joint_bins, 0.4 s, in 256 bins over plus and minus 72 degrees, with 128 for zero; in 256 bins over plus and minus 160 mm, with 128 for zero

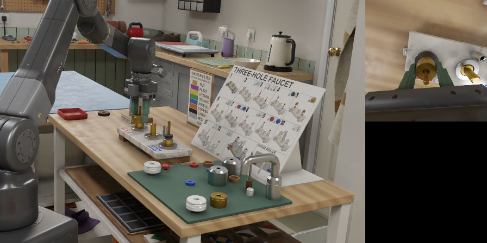R joints -15 50 58 0 72 -155, 679 100 81, -1 0 -100, -18 -98 0, 39. Torso joints 391. Base. Camera -631 -896 495, 82 52 -25, 55 -84 6

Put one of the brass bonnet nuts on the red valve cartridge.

128 128 129 128 127 206 1 128 128 128 128
